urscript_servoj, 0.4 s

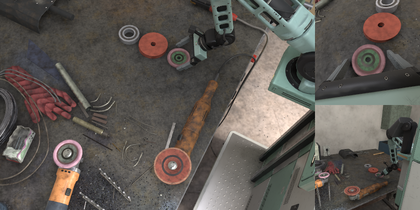R joints 3 61 -14 131 139 61 2, 670 -140 20, 62 33 -71, 47 -88 0, 110. Torso joints 819. Camera 403 562 1096, 20 -38 -90, -88 -48 1
servoj([0.0591, 1.0667, -0.2368, 2.2852, 2.4306, 1.0694, 0.0359])
rq_move(0)
set_torso([0.819])

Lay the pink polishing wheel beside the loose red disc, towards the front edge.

servoj([0.0382, 0.8474, -0.2699, 2.3678, 2.3154, 0.8709, 0.1503])
